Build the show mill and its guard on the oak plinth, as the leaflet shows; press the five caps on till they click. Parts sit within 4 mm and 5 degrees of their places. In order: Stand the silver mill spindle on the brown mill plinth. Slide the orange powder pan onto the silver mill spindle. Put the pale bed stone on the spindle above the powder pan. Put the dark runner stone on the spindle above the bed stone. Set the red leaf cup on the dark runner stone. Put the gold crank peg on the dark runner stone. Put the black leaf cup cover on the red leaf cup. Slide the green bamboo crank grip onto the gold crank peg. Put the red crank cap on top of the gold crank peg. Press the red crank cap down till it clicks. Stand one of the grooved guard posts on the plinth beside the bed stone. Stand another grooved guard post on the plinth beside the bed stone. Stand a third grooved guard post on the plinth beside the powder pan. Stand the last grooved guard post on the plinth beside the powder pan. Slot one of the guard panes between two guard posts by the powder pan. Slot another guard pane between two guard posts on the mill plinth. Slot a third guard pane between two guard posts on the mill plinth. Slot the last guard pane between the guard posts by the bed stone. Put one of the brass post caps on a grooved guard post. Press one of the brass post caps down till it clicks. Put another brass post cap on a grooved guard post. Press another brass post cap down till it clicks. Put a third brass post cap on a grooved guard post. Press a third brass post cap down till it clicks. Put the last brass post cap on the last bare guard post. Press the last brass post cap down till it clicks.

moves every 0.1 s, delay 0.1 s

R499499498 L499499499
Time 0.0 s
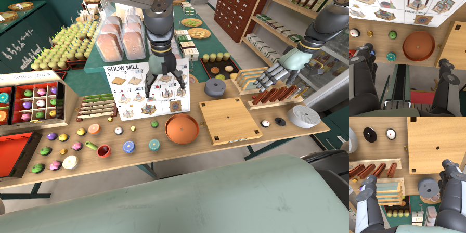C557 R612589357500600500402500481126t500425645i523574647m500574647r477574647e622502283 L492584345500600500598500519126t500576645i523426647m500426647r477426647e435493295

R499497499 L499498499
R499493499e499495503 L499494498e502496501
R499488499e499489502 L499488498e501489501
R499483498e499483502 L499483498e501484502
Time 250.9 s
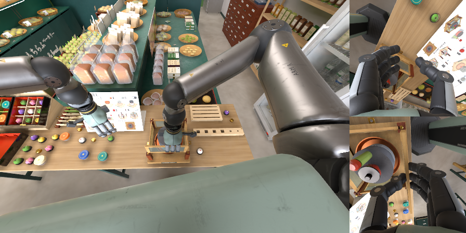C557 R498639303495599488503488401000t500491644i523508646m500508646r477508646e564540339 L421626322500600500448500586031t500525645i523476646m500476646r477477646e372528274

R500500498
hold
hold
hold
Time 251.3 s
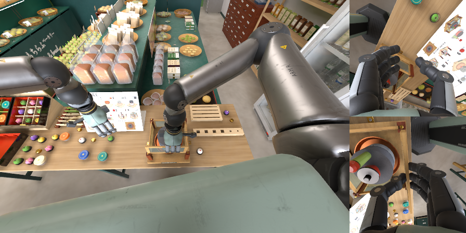C557 R498641303495599488503488401000t500491644i523508646m500508646r477508646e564541339 L421626322500600500448500586031t500525645i523476646m500476646r477477646e372528274

hold
R501500499
R501501499
R501503499
R502504499
R503503499
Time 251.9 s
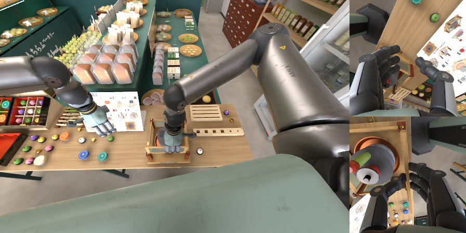C557 R498641303495599488503488401000t500491644i523508646m500508646r477508646e564542339 L421626322500600500448500586031t500525645i523476646m500476646r477477646e372528274

R504501498
R503500496
R502500494
R502500494
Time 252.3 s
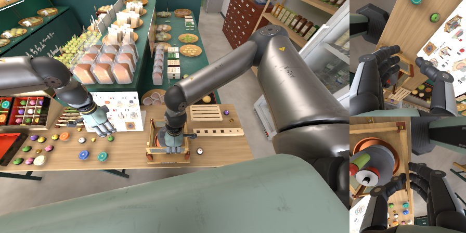C557 R499643303495599488503488401000t500491644i523508646m500508646r477508646e564543339 L421626322500600500448500586031t500525645i523476646m500476646r477477646e372528274

R504499498
R506499501
R506499501500499500500
R503501501500499499500
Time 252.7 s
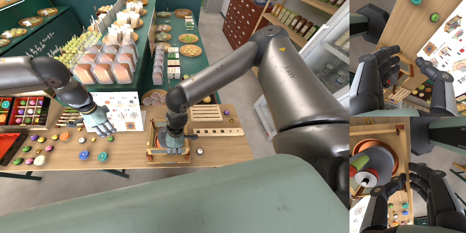C557 R500643302495599488503488401000t500491644i523508646m500508646r477508646e565543339 L421626322500600500448500586031t500525645i523476646m500476646r477477646e372528274

R499503500500500497500
R497504500500501497500
R497504500500502498500
R498503501500503499500
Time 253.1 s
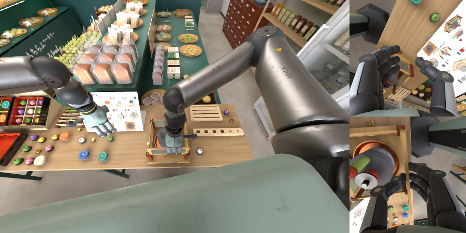C557 R500644303498599488503488401000t500491644i523508646m500508646r477508646e562543339 L421626322500600500448500586031t500525645i523476646m500476646r477477646e372528274

R499503501
R500504500
R500505498501499500500
R500504498
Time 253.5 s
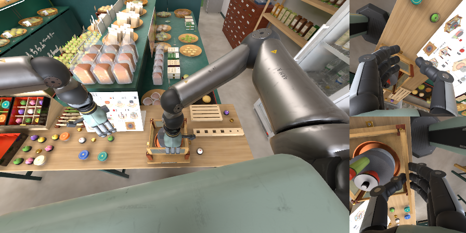C557 R499646303499599487500487401000t500491644i523508646m500508646r477508646e561545339 L421626322500600500448500586031t500525645i523476646m500476646r477477646e372528274

R499504498500499500500
R500503498500499500500
R501501498
hold
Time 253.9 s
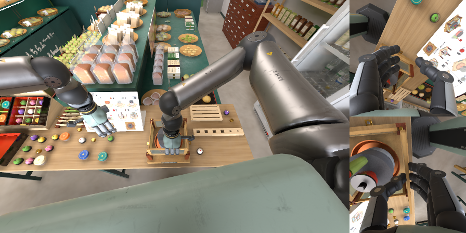C557 R498648303499599488502488401000t500491644i523508646m500508646r477508646e559546339 L421626322500600500448500586031t500525645i523476646m500476646r477477646e372528274

hold
R501505499
R501512499e495506499
R501518499
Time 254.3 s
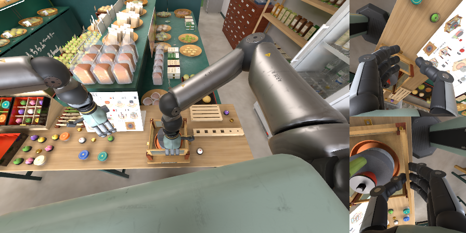C557 R498650303499599488502488401000t500491644i523508646m500508646r477508646e559547339 L421626322500600500448500586031t500525645i523476646m500476646r477477646e372528274

R501521499
R501523499500500500500
R501523499
R502523499
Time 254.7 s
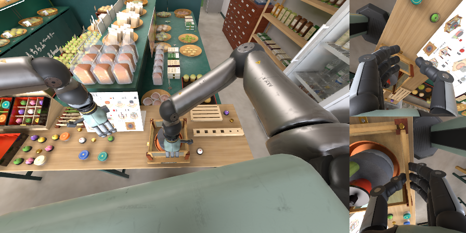C557 R498660303500599488502488401000t500491644i523508646m500508646r477508646e557553339 L421626322500600500448500586031t500525645i523476646m500476646r477477646e372528274

R502520499
R501515499
R501509499
hold
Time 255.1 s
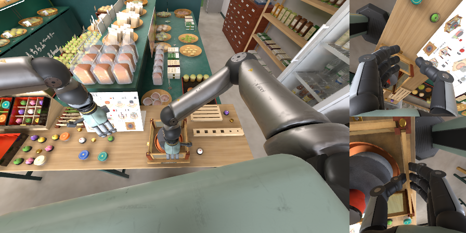C557 R498668303500599488502488401000t500491644i523508646m500508646r477508646e556560339 L421626322500600500448500586031t500525645i523476646m500476646r477477646e372528274

R501500499
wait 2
Rt500514493i500492496m500491496r500491496
Rt500501500i500499500m500499500r500499500
Rt500499500i500501500m500501500r500501500
hold
Rt500500499i500501500m500501500r500501500
Rt500500499i500501500r500501500
Rt500496500i500505500m500505500r500505500
Rt500493500i500506500m500508500r500507500
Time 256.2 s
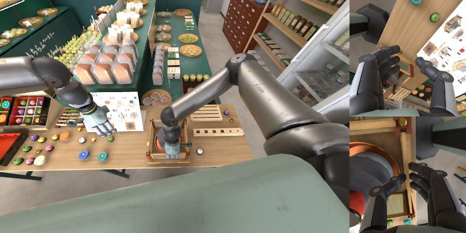C557 R498669303500599488502488401004t500488644i523510647m500510647r477510647e556561339 L421626322500600500448500586031t500525645i523476646m500476646r477477646e372528274

Rm500506500r500505500
Rt500496500
Rt500499500
hold
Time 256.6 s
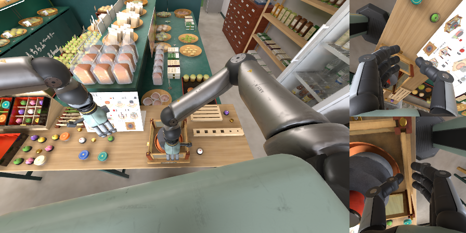C557 R498669303500599488502488401016t500482644i523515647m500516647r477516647e556561339 L421626322500600500448500586031t500525645i523476646m500476646r477477646e372528274

R502493499t500497501i500504500m500504500r500504500
R502480499t500493501i500508500m500507500r500508500
R508473502500499500500t500490500i500511500m500510500r500511500
R518474506501496500500t500490500i500510500m500510500r500510500e518475502
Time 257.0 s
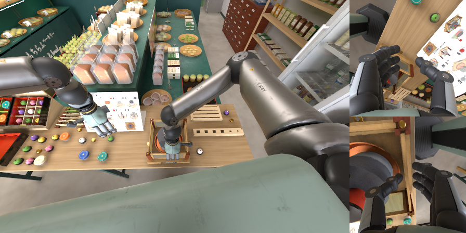C557 R499665303500599488502488401021t500480645i523519647m500519647r477518647e557558339 L421626322500600500448500586031t500525645i523476646m500476646r477477646e372528274

R531481512501494500500
R542489517500491500500
R550496522500489501500
R551502524501489501500
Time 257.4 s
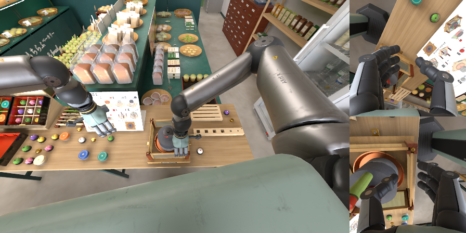C557 R511656308500599489511489401039t500471645i523528647m500528647r477528647e570548339 L421625322500600500448500586031t500525645i523476646m500476646r477477646e372528274

R550505526501489501500t500499500e549494485
R548507526501489500500e544495484
R546508528502488500500e547507480
R544509530502488500500e544511479
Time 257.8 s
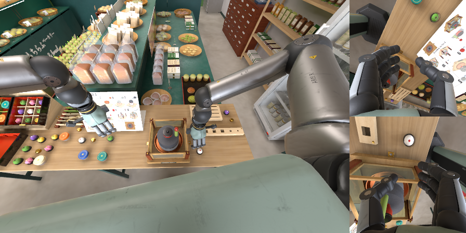C557 R532658319501600490527490404041t500470645i523528647m500529647r477528647e592546332 L421625322500600500448500586031t500525645i523476646m500476646r477477646e371528274

R544510530501488500500e538513479
R544510531501488500500
R545511531501488500500
R543510531501488500500e521508483 Le501501502
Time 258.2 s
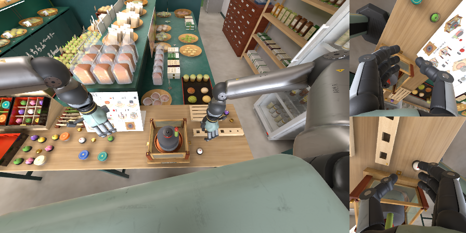C557 R551663333501600492544492411041t500470645i523528647m500529647r477528647e610551323 L421626322500600500448500586031t500525645i523476646m500476646r477477646e371528274

R543511530501488500500
R545512530501488500500
R544512529502488500500
R544512529502488500500e507511493
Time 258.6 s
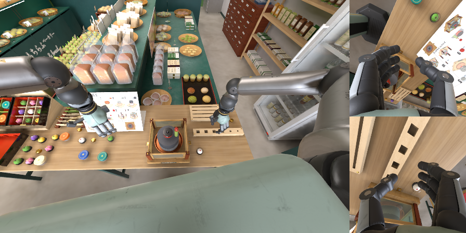C557 R571668347502600493559493420041t500470645i523528647m500529647r477528647e618554316 L421626322500600500448500586031t500525645i523476646m500476646r477477646e371528274

R543513529501488500500e503511496
R543514529501488500500e497506502
R541515529501488500500
R540517528501488500500
